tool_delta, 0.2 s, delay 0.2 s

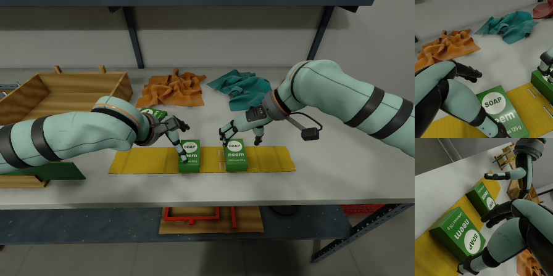R 84 340 329, -4 98 19, -100 -4 -2, 67, tips 13 -2 105, 18 78 106, 3 78 106. L -54 344 332, 52 85 2, 8 -2 -100, 81, tips 12 19 99, 18 -95 102, 3 -96 102. Base. Head 0 26. Camera 404, 0 70 71, 100 0 0

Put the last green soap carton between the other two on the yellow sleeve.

R503475492503505526509t500497500i500506500m500506500 L484464479510492471500t499502499i500494496m500497498 B500500500
